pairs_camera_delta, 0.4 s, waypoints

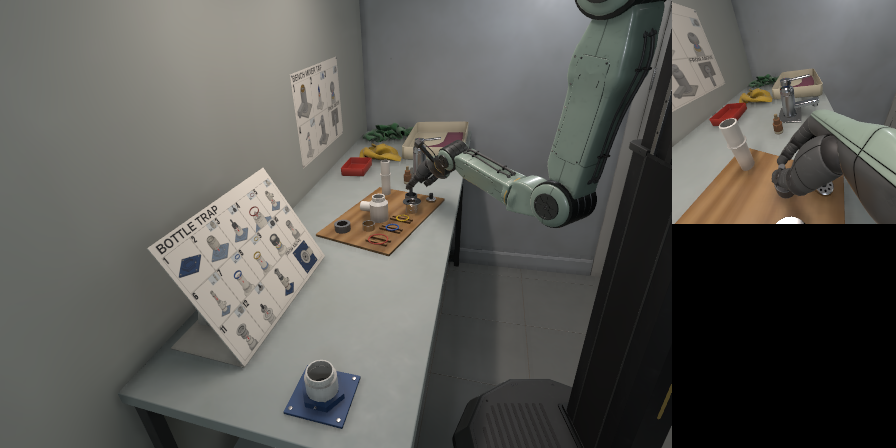R 259 -138 1376, -52 54 66, 49 -45 75, 0, tips 20 42 149, 22 70 151, 8 52 90, -13 48 80. Base. Camera 617, -10 -88 -47

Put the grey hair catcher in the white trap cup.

position x=-7 y=-23 z=-19 rotation rx=-0.1 ry=-0.4 rz=-0.2 grip=+1 thumb thumb_x=+1 thumb_y=+12 thumb_z=-4 index index_x=+2 index_y=-12 index_z=-4 middle middle_x=+0 middle_y=+0 middle_z=-5 ring ring_x=+0 ring_y=+0 ring_z=-4
